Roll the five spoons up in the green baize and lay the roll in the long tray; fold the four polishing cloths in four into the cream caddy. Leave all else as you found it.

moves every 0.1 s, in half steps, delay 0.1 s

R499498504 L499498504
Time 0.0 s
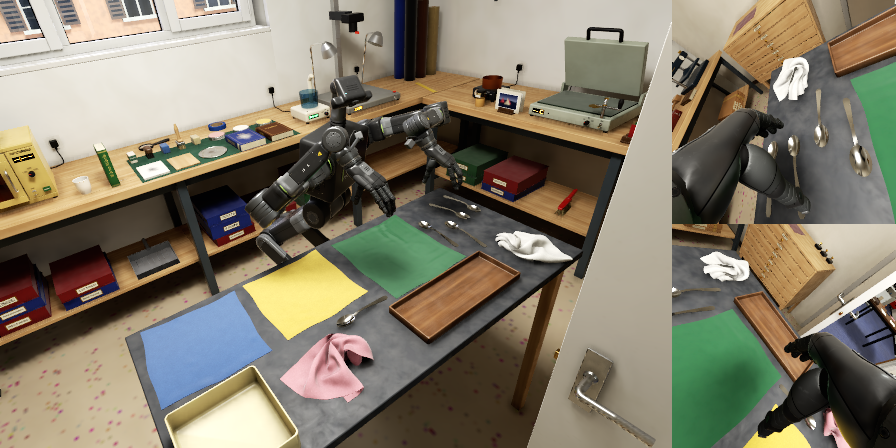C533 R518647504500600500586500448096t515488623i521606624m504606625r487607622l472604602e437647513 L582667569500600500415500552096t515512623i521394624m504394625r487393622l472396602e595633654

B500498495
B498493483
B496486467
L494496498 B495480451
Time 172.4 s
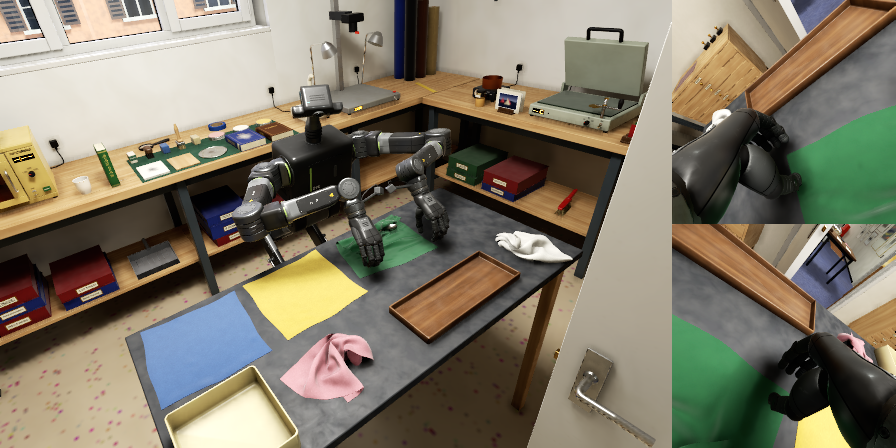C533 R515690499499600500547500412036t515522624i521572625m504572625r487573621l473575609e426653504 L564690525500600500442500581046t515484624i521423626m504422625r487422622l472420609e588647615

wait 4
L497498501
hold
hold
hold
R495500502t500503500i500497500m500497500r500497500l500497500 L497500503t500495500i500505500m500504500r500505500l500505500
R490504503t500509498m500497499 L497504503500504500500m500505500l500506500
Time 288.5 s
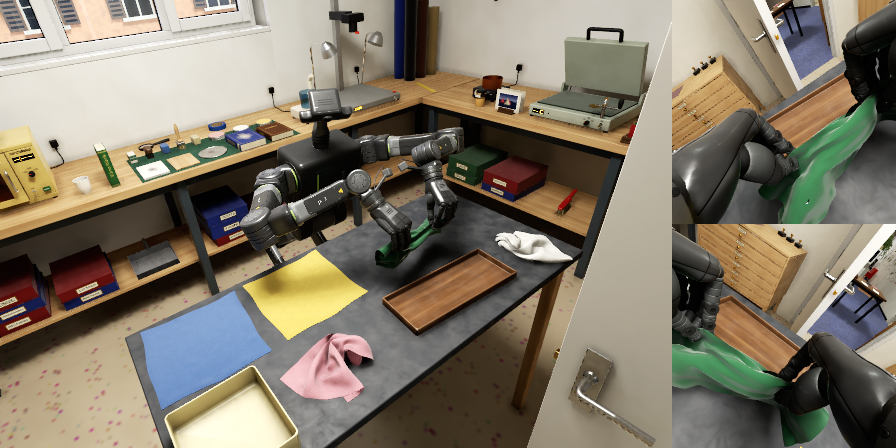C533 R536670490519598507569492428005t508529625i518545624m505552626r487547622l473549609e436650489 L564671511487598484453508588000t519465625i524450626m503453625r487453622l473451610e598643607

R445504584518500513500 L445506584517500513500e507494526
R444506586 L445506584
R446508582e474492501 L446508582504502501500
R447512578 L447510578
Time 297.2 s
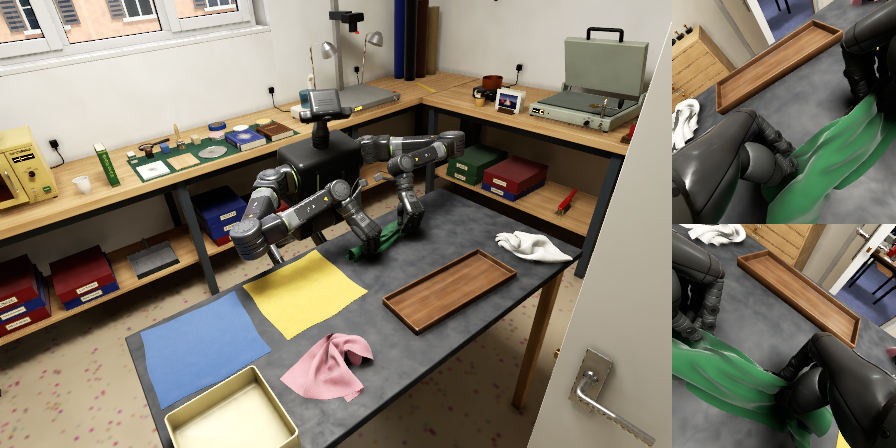C533 R518694519512598517570503428004t508529625i518545624m505552626r487547622l473549609e427658488 L546694539481598493453497588000t519465625i524450626m503453626r487453622l473451610e602651618

hold
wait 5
R497498503t508523493i502494497m500495497r500503500l499503501 Lt499479492i496510496m501503498r500497501l499497500
Rt507509497i502505501m499507500r500508500l496512502 Lt497494497i497497500m500490500r500488501l497487501
Rt507494500i502524502m499515500r498527502l498520501 Lt497511499i498482500m500479500r499478501l498479501
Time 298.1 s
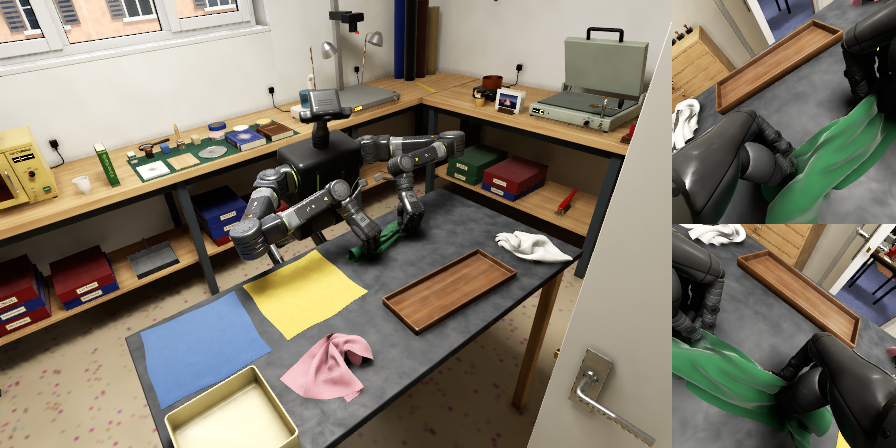C533 R518694519512598517570503428005t509529625i519545624m505552626r487549622l472550610e427658488 L546694539481598493453497588000t518465625i523450626m504452626r487452622l472450610e602651618

Rt506489500i502528502m500518500r500520500l500522500 Lt498517500i499477500m500476500r499477500l500479500
Rt504487500i502527498m500517498 Lt499518500i499478499r501484499
Rt501492500i501513499m500511499r501507498l501510499 Lt499510500i500487499m501491500r501491499l501492499
Rt500498500i500504500m500505500l501505499 Lt500503500l501495499
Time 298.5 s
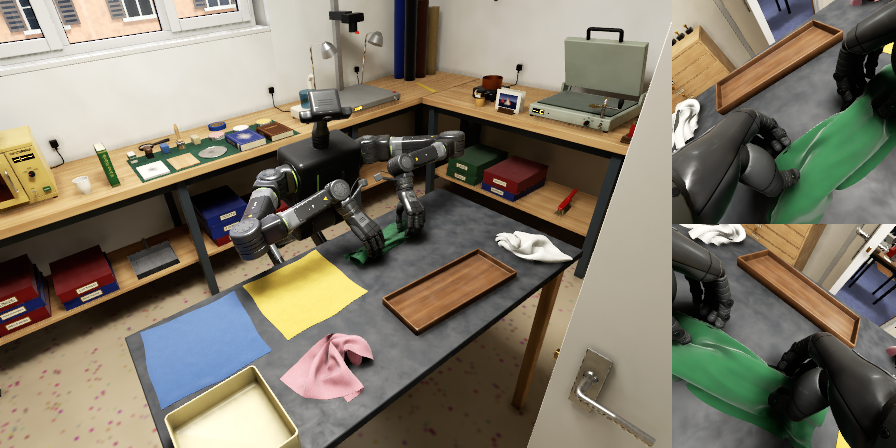C533 R518694519512598517570503428040t515519624i521575625m504573625r487571622l471574610e427659488 L546694540481598493453497588039t515481624i521426626m504427626r487427622l472426610e602651618

Ri500499501 Li500500499
Li500501500
Ri500499500
hold
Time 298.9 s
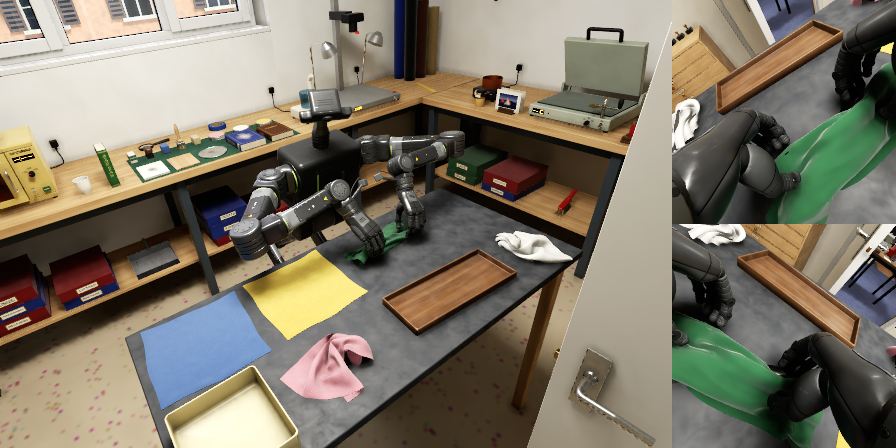C533 R518694519512598517570503428041t515519624i521575626m504575626r487575621l472577609e427659488 L546694540481598493453497588040t515481625i521426625m504426626r487425622l472423609e602651618

hold
hold
hold
hold
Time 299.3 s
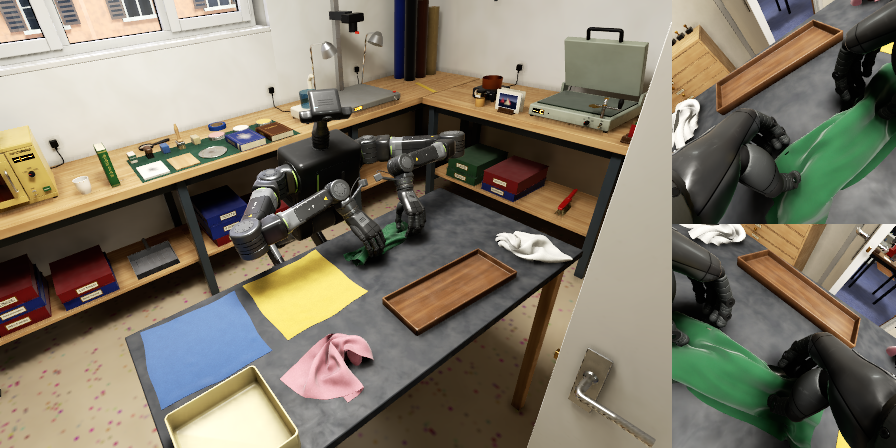C533 R518694519512598517570503428041t515519624i521574626m504575626r487575621l472577609e427659488 L546694540481598493453497588040t515481625i521426625m504426626r487425622l472423609e602651618

hold
hold
hold
L499496502
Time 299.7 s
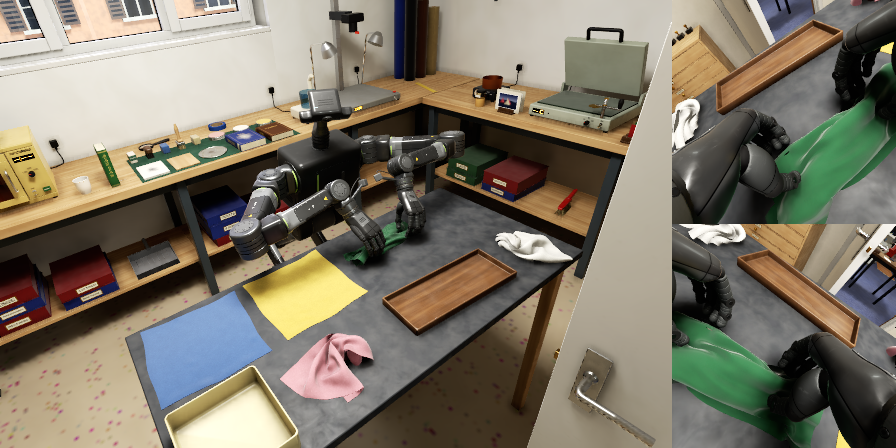C533 R518694519512598517570503428041t515519624i521574626m504575626r487575621l472577609e427659488 L546694540481598493453497588040t515481625i521426625m504426626r487425622l472423609e602651618

R499494502 L499494502
R499490502 L499488502
R499484502 L497484501
R499480502 L497480501
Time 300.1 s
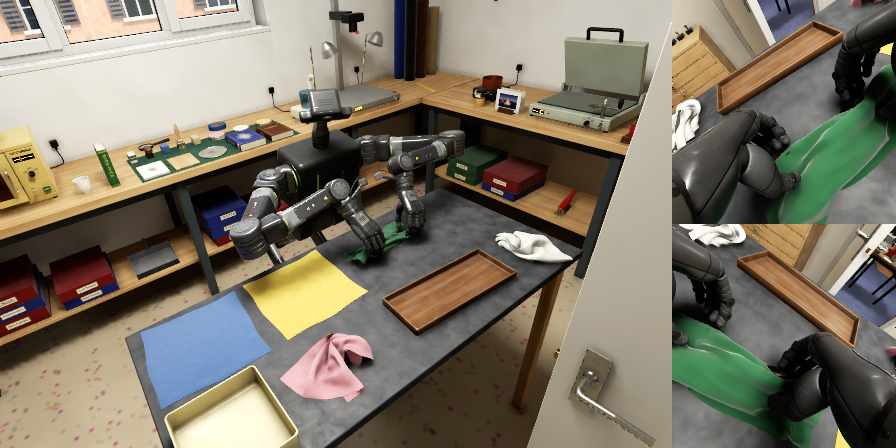C533 R518692519512598517570503428041t515519624i521574626m504575626r487575621l472577609e427658488 L546692540481598493453497588040t515481625i521426625m504426626r487425622l472423609e602650618

R499476502 L499476502
R497476501 L499474502
R497474501 L499472502
R494474500 L500474504500498500500
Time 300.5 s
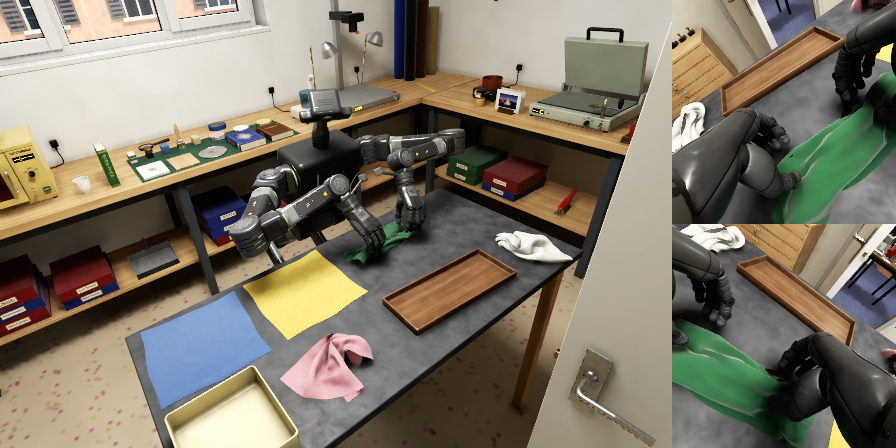C533 R518689519512598517570503428041t515519624i521574626m504575626r487575621l472577609e427656488 L546688540481598493453497588040t515481625i521426625m504426626r487425622l472423609e602649618

R488476498497502501500 L507474509
R478478492497504501500 L514476518501496498500
R468476488497506501500 L524476528499494497500
R458478482496508500500 L529478537500492496500
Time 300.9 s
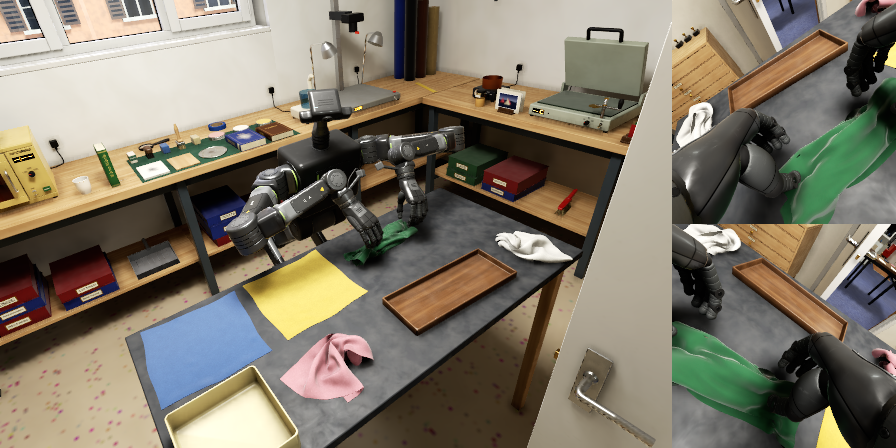C533 R515684518512598515568503427041t515519624i521574626m504575626r487575621l472577609e426654489 L548684542481598493451497587040t515481625i521426625m504426626r487425622l472423609e602647620

R450480479495510502500 L534480541501492496500
R445480477495510502500 L538478542502490494500
R445478477495510502500 L537480544500490494500
R449480477495510502500 L536480541500490494500e502494552
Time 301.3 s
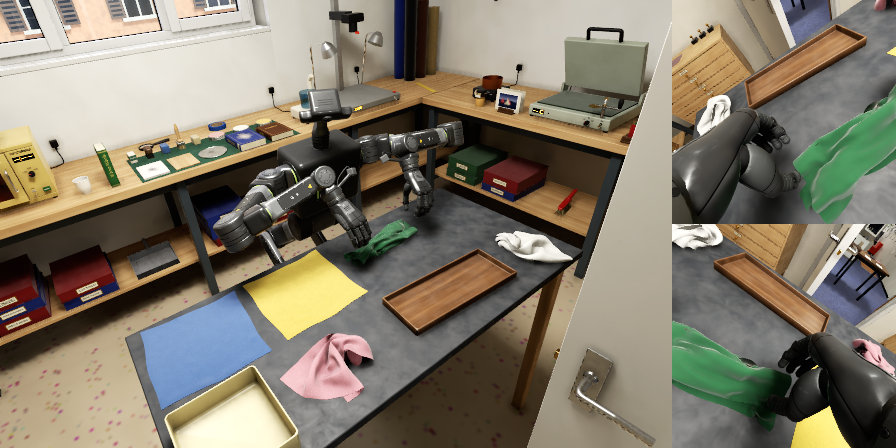C533 R505680513512599511563501423041t515519624i521574626m504575626r487575621l472577609e417652490 L555680549485599492446498584040t515481625i521426625m504426626r487425622l472423609e603646629

R456484481497508503500 L531484537501492496500e501494549
R465486485497506501500 L525486529501494496500
R474490490497504501500 L516490521501496498500
R485494494 L508494512
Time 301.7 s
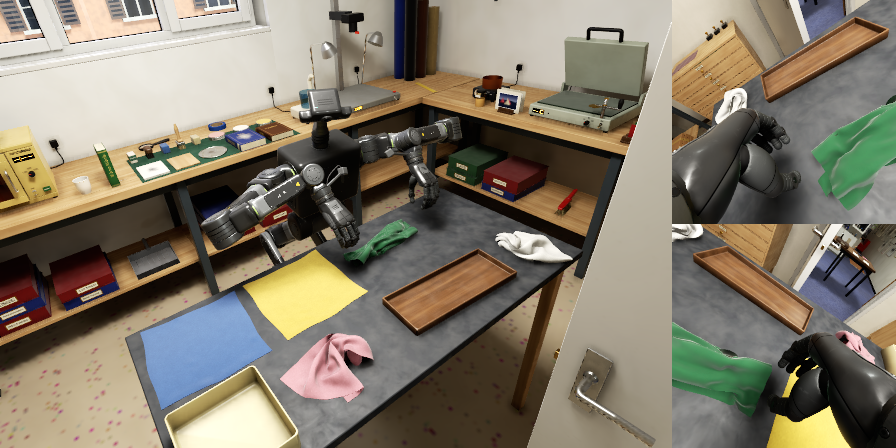C533 R497677510512599508559500419041t515519624i521574626m504575626r487575621l472577609e408651492 L561677556488599492441500581040t515481625i521426625m504426626r487425622l472423609e603645639

hold
hold
hold
R499498504500496500500t500504500i500496500m500496500r500497500l500497500 L496498500501504498500t500496500i500504500m500504500r500504500l500504500
R499500504500492500500i500497500m500499500r500496500l500496500 L493500502501508498500t500495499i500502499m500502499
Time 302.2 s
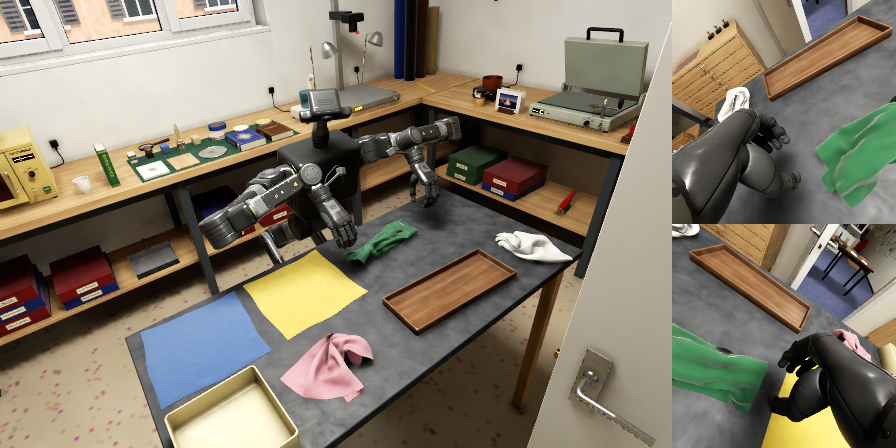C533 R496677509511599508559500419041t515519624i521574626m504575626r487575621l472577609e406651493 L562677557488599492441500581040t515481625i521426625m504426626r487425622l472423609e603645641

R500502506499484502500t501511498i500494499m500497499 L490502503501516498500t500488498i500506499m500503499
R502504507497476501500t500501500i500498500m500499500 L488504504501524498500t500498500i500501500
R503506510497470501500t500507498i500495499m500496499e481504506 L484506503501530498500t500492499i500504500m500503500
R500510511497466501500t499496501i500501500m500499500 L482508504501536498500t500504501i500499501m500501501
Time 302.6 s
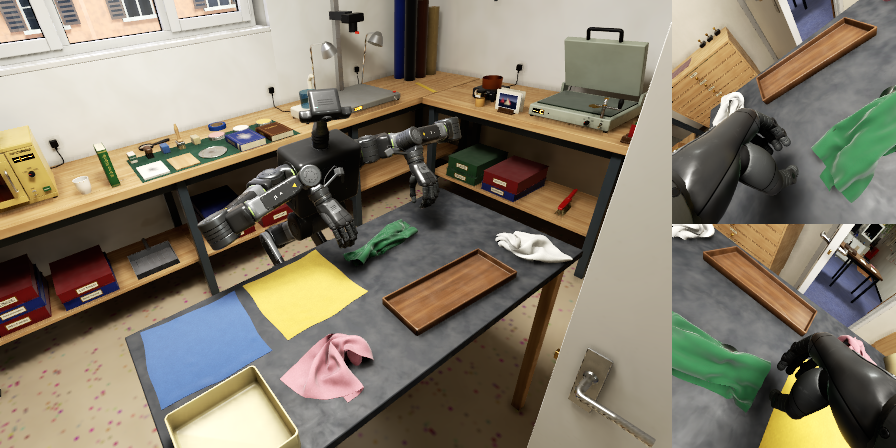C533 R496678510510599508567500426029t516527623i521569625m504572625r487571621l472573609e405652493 L560678557489599494449500586028t515473624i521431625m504429625r488429622l472427609e603646641

R500510511497462503500 L479510505501538498500
R500508511497462503500 L479508505501538496500
R502508511497462501500 L480508503501538496500
R502508511497462501500 L482508504499538497500e496502509
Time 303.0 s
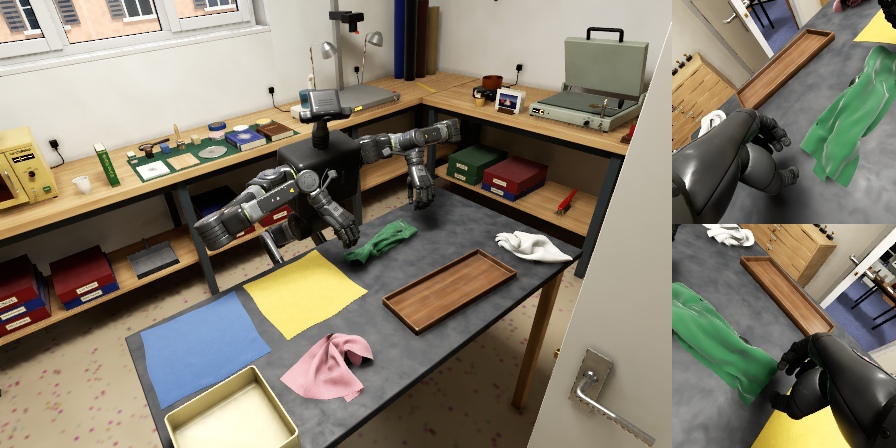C533 R496680511506600508583500444032t515524624i521570625m504570625r487571621l472573609e401653494 L557680558489599497472500596031t515476624i521430626m504430626r488429622l472427609e604648643

R502510511497462501500 L482510504499538497500e498504510
R502508511497462501500 L479508505499538497500
R500508511498462499500 L479508505499538497500
R500508511498462499500 L480510503499538497500
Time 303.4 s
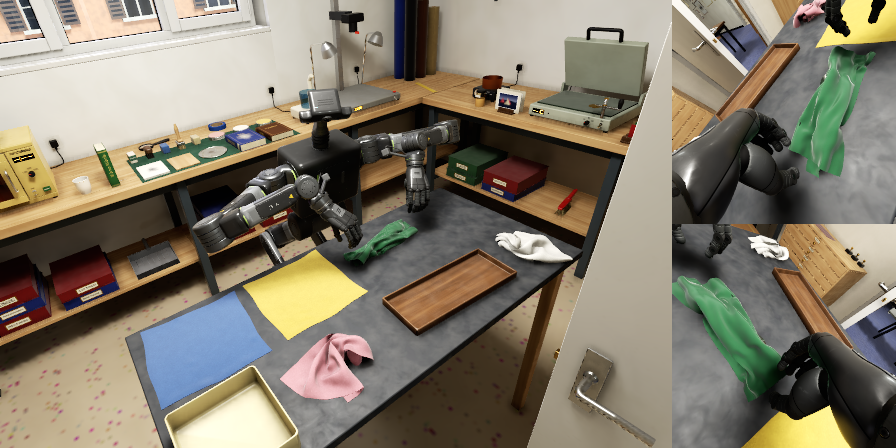C533 R497682513502600507595500467032t515523624i521570625m504570625r487571621l472573609e400656495 L553682558492600500498500600031t515476624i521430626m504430626r487429622l472427609e604649645

R500510513497462501500 L479510505499536497500
R501510513496462500500 L479510505501538498500
R502510511496462500500 L481508506499538497500
R502508511496462499500 L482508504499538497500
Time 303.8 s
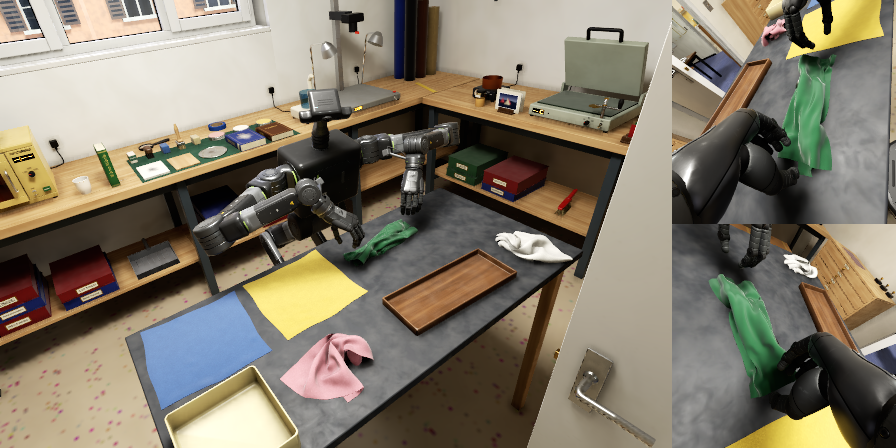C533 R497684515500600506600500493032t515523624i521570625m504570625r487571621l472573609e400658495 L549684559493600501524500597031t515476624i521430626m504430626r487429622l472427609e604652644

R500508511498462499500 L479508505499538497500
R500508513498464499500 L479508505499538497500
R500510513496464499500e510502497 L479510505497536497500
R502508511496462499500 L479510505497536497500
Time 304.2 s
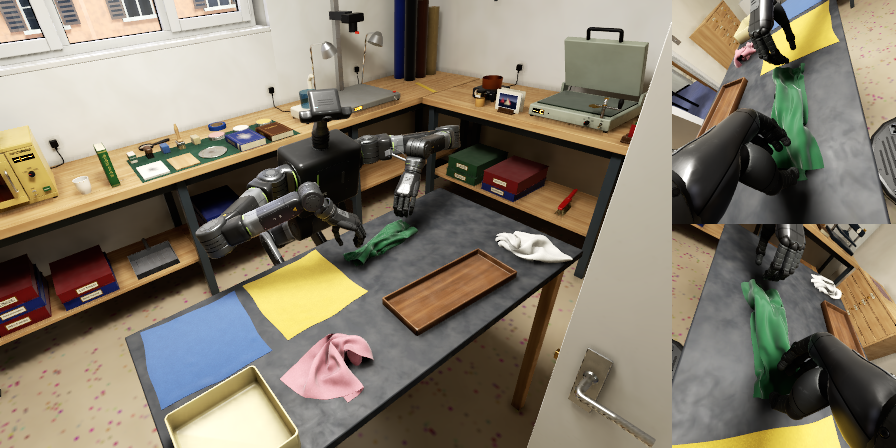C533 R497687517499600504598500522032t515523624i521570625m504570625r487571621l472573609e402660494 L545686559496600502551500586031t515476624i521430626m504430626r487429622l472427609e604654641

R502508511496462499500 L479510505497538497500
R500510511498462499500 L481508506499538497500
R498512510498466499500 L483510504499534497500e501504481
R500514511498470499500 L483512504498530499500
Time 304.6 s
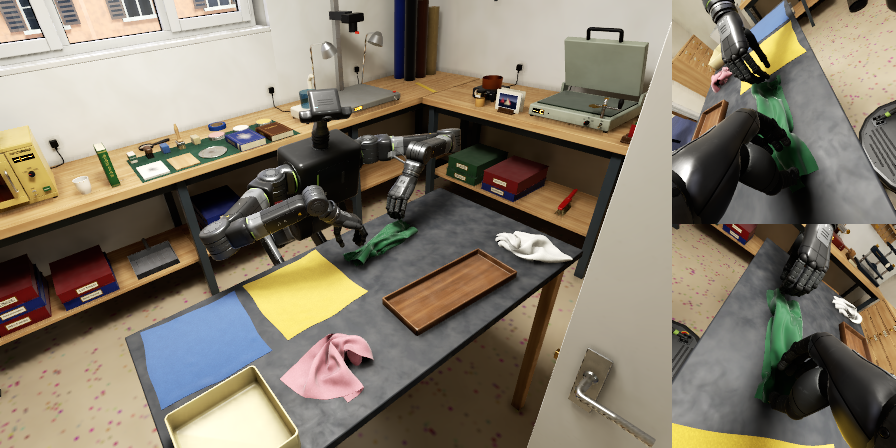C533 R498689519499600501589500546032t515523624i521570625m504570625r487571621l472573609e405662493 L541689560499600501571500570031t515476624i521430626m504430626r487429622l472427609e604656637

R501516509498478499500 L486516503498522499500
R500522506498484499500 L490522503498516499500
R499524504 L497524503
R499526502 L499526504
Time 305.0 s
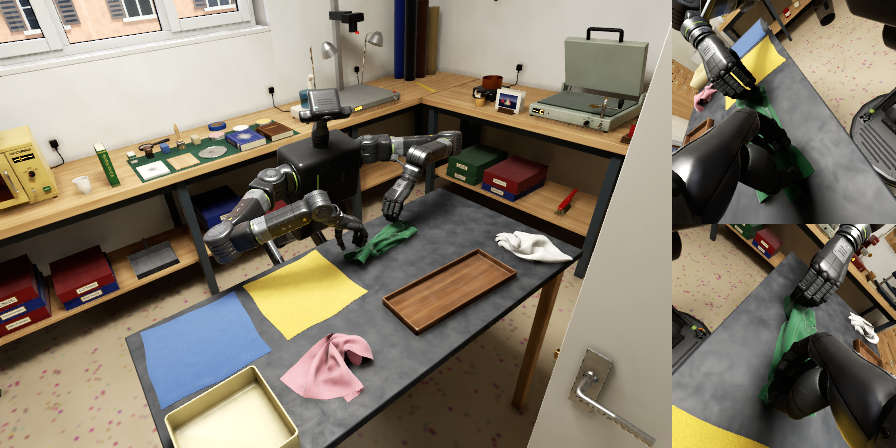C533 R498693520500600500581500558032t515523624i521570625m504570625r487571621l472573609e406664493 L539693560500600500581500559031t515476624i521430626m504430626r487429622l472427609e604658635

R497524501 L499524502
R499520502 L499522502
R499516502 L499516502
R499510502 L499510502
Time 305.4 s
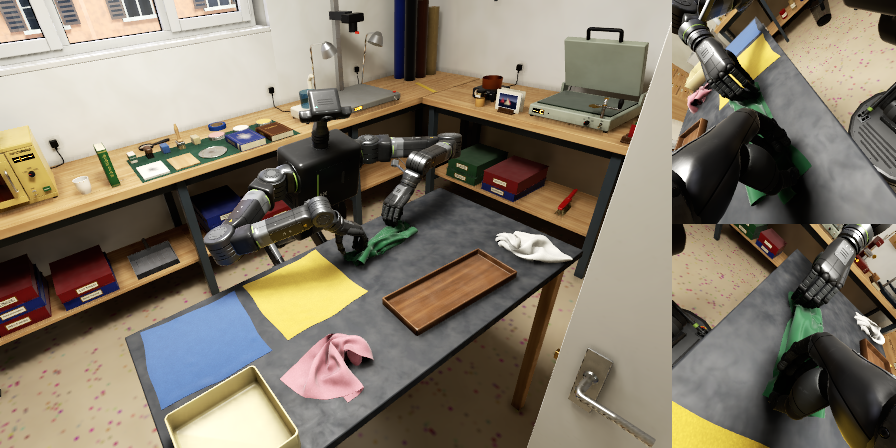C533 R498697520500600500581500559032t515523624i521570625m504570625r487571621l472573609e406666493 L539697560500600500581500559031t515476624i521430626m504430626r488429622l472427609e604660635

hold
hold
hold
hold
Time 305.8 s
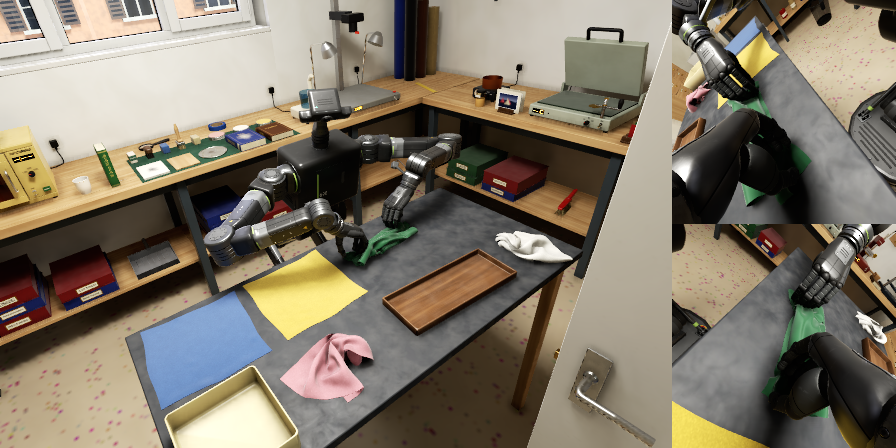C533 R498699520500600500581500559032t515523624i521570625m504570625r487571621l472573609e405666493 L539698560500600500581501559031t515476624i521430626m504430626r488429622l472427609e604660636

L499500502
R499500502
R499502502 L499502502
R499504502
R497504501 L499502502r500499500
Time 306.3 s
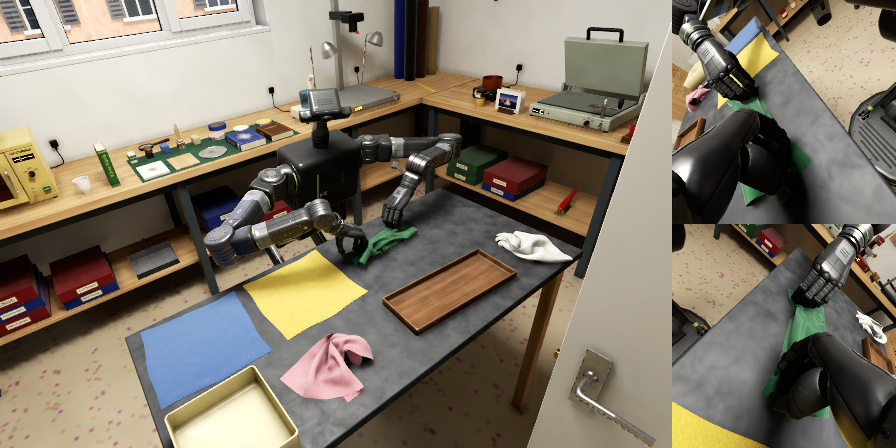C533 R498699520500600500581500559032t515523624i521570625m504570625r487571621l472573609e405666493 L539699560500600500581501559031t515476624i521430626m504430626r488430621l472427609e604661636

hold
hold
hold
hold
Rt500501500l501499500 Lt500499500i500502500m499502500l500501500
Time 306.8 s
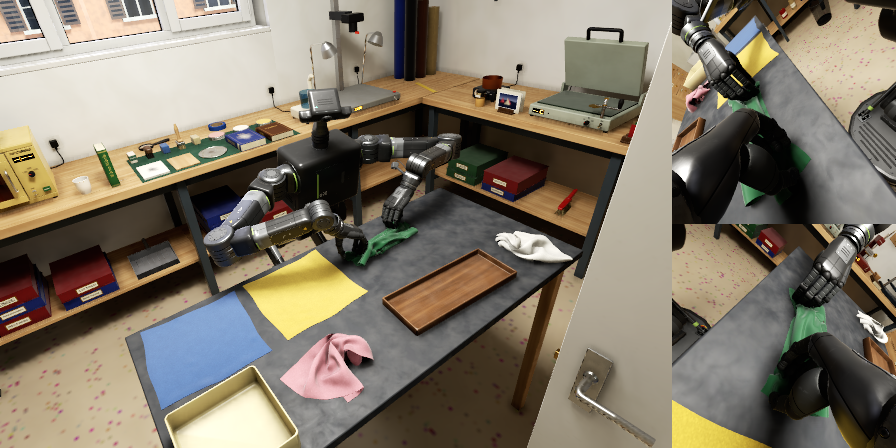C533 R498700520500600500581500559032t515523624i521570625m504571625r487571621l472573609e405667493 L539699561499600500581501559031t515476624i521430626m504430626r488429621l472427609e604661636

R500500500t500505500i500496500m500496500r500496500l501495500 Lt500495500i500506500m500506500r500504501l500505500
L499502502
R499502502t500505500i500496500m500496500r500496500l500495500 Lt500495500i500506500m500506500r500504500l500505500
R499504502t500505500i500496500m500496500r500496500l500495500 Lt500495500i500506500m500506500r500505500l500505500
R499506502i500496500m500496500r500496500l500495500 Li500506500m500506500r500505500l500505500
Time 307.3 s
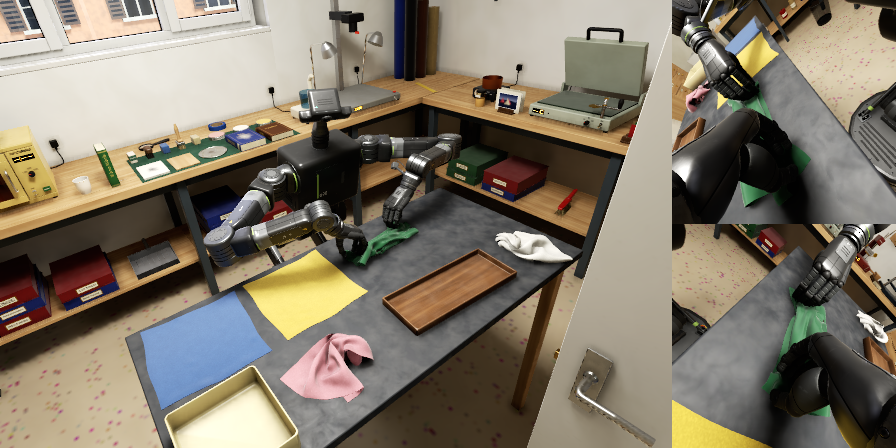C533 R498700520500600500581500559024t515528624i521566625m504567625r487567621l473568609e405667493 L539699561499600500581501559020t515471624i521436626m504436626r488434621l472432609e604661636

Rt500504500i500496500m500496500r500496500l500495500 L500502500t500496500i500507500m500506500l500505500
R499504502t500505500i500496500m500496500r500496500l500495500 L500502500t500495500i500507500m500506500r500505500l500505500
Rt500506500i500495500m500496500r500496500l500495500 Li500507500m500506500r500505500l500505500
R499502502t500506500i500495500m500496500r500496500l500495500 Lt499495500i500507499m500506499r500505500l500505500
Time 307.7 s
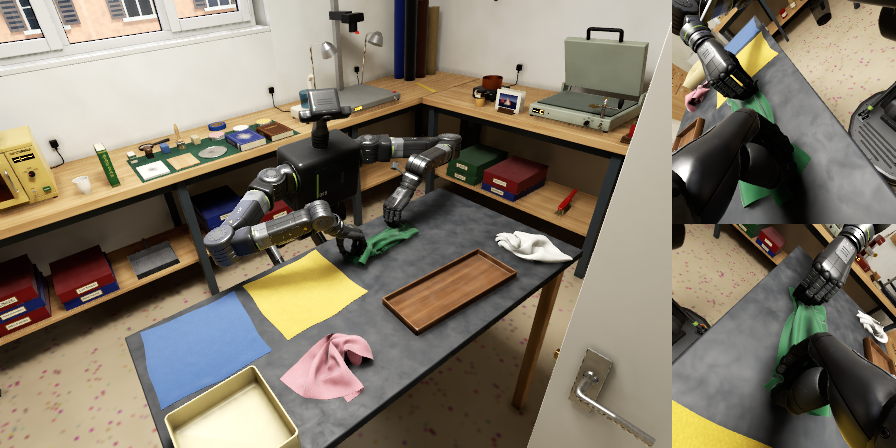C533 R498700520500600500581500558016t515532625i521563625m504562625r487562621l473562609e405667493 L539699560500600500581501559007t516466625i521444626m504444626r488439622l472439609e604661636

Rt500506500i500494500m500495500r500496500l500495500 L499502502t499495500i500507499m500507499r500505500l500505500
Rt500506500i500494500m500495500r500496500l500495500 Lt500495500i500506499m500506500r500505500l500505500
Rt500506500i500494500m500495500r500496500l500495500 Lt500495500m500505500r500505500l500505500
R497504501t500506499i500493499m500495500r500496500l500494500 L500500500t500493500r500505500l500505500
